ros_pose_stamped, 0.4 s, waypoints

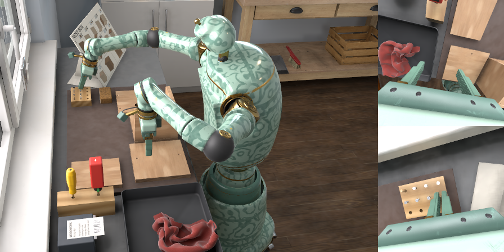R 671 -398 65, 35 1 -93, 2 -100 -1, 6. L 440 279 236, 0 0 -100, -1 -100 0, 80. Base. Camera 585 1482 1215, -19 -78 -59, -98 19 6
right_pose: {position: {x: 0.6705, y: -0.3978, z: 0.0646}, orientation: {x: -0.984, y: -0.008, z: -0.180, w: 0.006}}
right_gripper: {position: 0.0062}
left_pose: {position: {x: 0.4403, y: 0.2789, z: 0.2363}, orientation: {x: -1.000, y: 0.006, z: -0.001, w: 0.000}}
left_gripper: {position: 0.0796}
base: {forward: 0.0000, left: 0.0000, turn_left: 0.000}

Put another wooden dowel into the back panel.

right_pose: {position: {x: 0.6702, y: -0.3978, z: 0.0734}, orientation: {x: -0.983, y: -0.008, z: -0.181, w: 0.006}}
right_gripper: {position: 0.0000}
left_pose: {position: {x: 0.4402, y: 0.2791, z: 0.2364}, orientation: {x: -1.000, y: 0.006, z: 0.000, w: 0.000}}
base: {forward: 0.0000, left: -0.0001, turn_left: 0.000}
